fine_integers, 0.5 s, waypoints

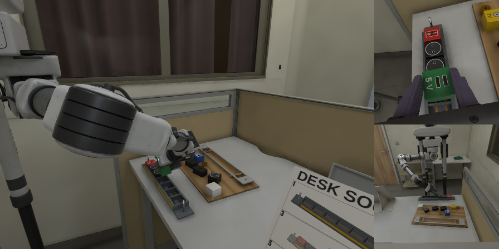R 597 28 96, -3 76 -65, 100 4 0, 41. Base. Camera 326 -648 480, 46 84 -29, 87 -49 -1
59693,2756,9590,-16746,-17353,-7630,4085,0,0,0

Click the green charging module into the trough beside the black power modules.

59338,3071,8526,-17470,-16825,-7929,3096,4,-3,0
